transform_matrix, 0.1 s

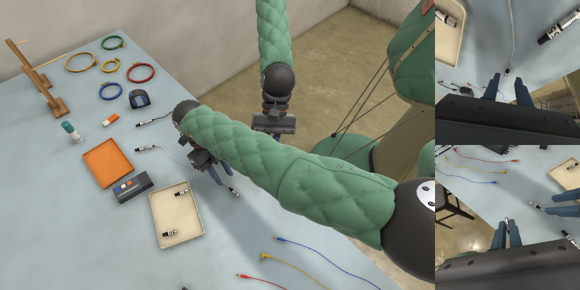R 551 437 896, -6 65 -76, 98 17 6, 9. L 672 500 853, -47 31 -83, -55 -83 0, 32. Camera 604 818 1527, 13 -53 -84, -98 -20 -3
right matrix: -0.167 0.984 -0.060 0.551 0.743 0.166 0.649 0.437 0.649 0.063 -0.759 0.896; gripper: 0.009
left matrix: 0.690 -0.554 -0.467 0.672 -0.458 -0.833 0.310 0.500 -0.561 0.000 -0.828 0.853; gripper: 0.032

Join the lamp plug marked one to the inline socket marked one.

right matrix: -0.167 0.984 -0.061 0.551 0.743 0.166 0.649 0.437 0.649 0.063 -0.758 0.896; gripper: 0.000
left matrix: 0.687 -0.557 -0.466 0.669 -0.461 -0.830 0.312 0.501 -0.561 0.001 -0.828 0.852
